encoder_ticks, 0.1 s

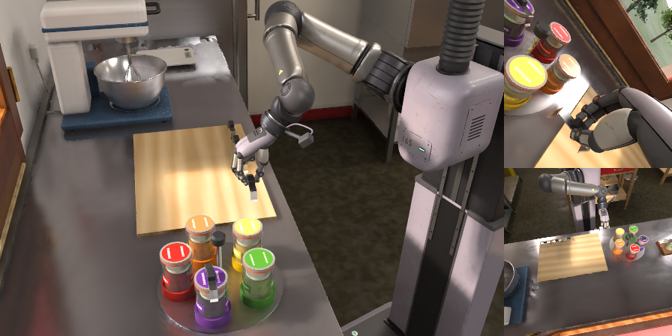R joints 127 49 59 125 -109 -78 96, 473 -123 1014, 0 0 -100, 94 -35 0, 9, tips 13 28 105, 20 51 105, 5 50 106, -8 34 48. Torso joints 768. Base. Camera 964 690 1658, -44 -72 -55, -85 52 0
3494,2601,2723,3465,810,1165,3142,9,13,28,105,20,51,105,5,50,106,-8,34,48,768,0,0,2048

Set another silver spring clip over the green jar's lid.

3451,2428,2775,3321,860,1167,3168,0,14,42,101,19,45,103,5,42,102,-8,35,48,768,0,0,2048
